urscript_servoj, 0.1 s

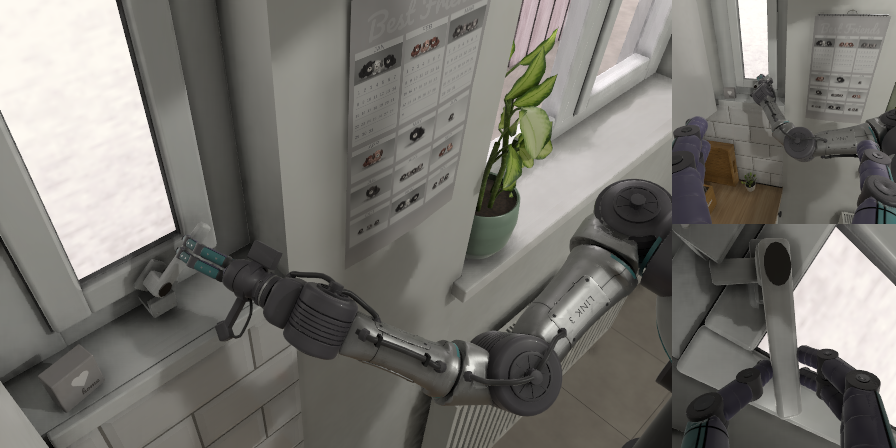R joints 68 -7 -130 73 75 -32 4, 448 -481 1515, 28 -96 5, 61 22 76, 12, tips 0 -11 95, 8 12 97, -8 12 97. L joints 152 76 63 123 -5 -38 37, 251 105 1640, 19 -98 -7, -98 -18 -6, 83, tips 0 50 96, 8 -49 97, -8 -49 97. Torso joints 718. Camera 627 -32 1988, -48 -55 -69, -75 66 0
servoj([1.1904, -0.1244, -2.2687, 1.2658, 1.3030, -0.5591, 0.0644]) # right
rq_move(220) # right
set_thumb([0.000, -0.011, 0.095]) # right
set_index([0.008, 0.012, 0.097]) # right
set_middle([-0.008, 0.012, 0.097]) # right
servoj([2.6445, 1.3295, 1.1043, 2.1496, -0.0943, -0.6667, 0.6409]) # left
rq_move(0) # left
set_thumb([0.000, 0.050, 0.096]) # left
set_index([0.008, -0.049, 0.097]) # left
set_middle([-0.008, -0.049, 0.097]) # left
set_torso([0.718])

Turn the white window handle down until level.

servoj([1.1430, -0.1337, -2.2713, 1.2975, 1.2545, -0.5331, 0.2796]) # right
rq_move(255) # right
set_thumb([0.000, 0.001, 0.090]) # right
set_index([0.008, 0.000, 0.091]) # right
set_middle([-0.008, -0.001, 0.092]) # right
servoj([2.6457, 1.3310, 1.1042, 2.1504, -0.0952, -0.6672, 0.6421]) # left
